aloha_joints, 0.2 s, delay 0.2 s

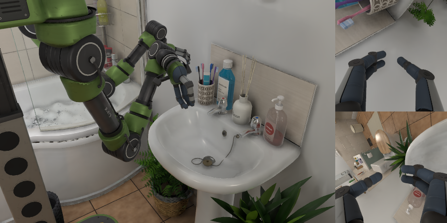R joints -23 14 126 66 114 46, 406 -283 1105, -2 -72 -69, 26 66 -70, 36, tips 0 -26 129, 12 27 131, -12 27 131. L joints -2 28 103 -14 -106 -49, 724 191 1023, 75 -28 -59, -27 69 -67, 25, tips 0 22 146, 12 -19 147, -12 -20 147. Torso joints 583. Camera -104 -941 1582, 46 72 -52, 84 -55 -2
[-0.032, 0.483, 1.795, -0.252, -1.847, -0.861, 0.20, 0.000, 0.022, 0.146, 0.012, -0.019, 0.147, -0.012, -0.020, 0.147, -0.399, 0.246, 2.206, 1.149, 1.993, 0.803, 0.29, 0.000, -0.026, 0.129, 0.012, 0.027, 0.131, -0.012, 0.027, 0.131, 0.583]

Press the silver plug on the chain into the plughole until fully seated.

[-0.130, 0.543, 1.892, -0.400, -1.847, -1.169, 0.18, 0.000, 0.020, 0.145, 0.012, -0.019, 0.146, -0.012, -0.019, 0.146, -0.385, 0.180, 1.964, 1.606, 1.942, 1.066, 0.38, 0.000, -0.033, 0.129, 0.012, 0.032, 0.130, -0.012, 0.032, 0.130, 0.583]
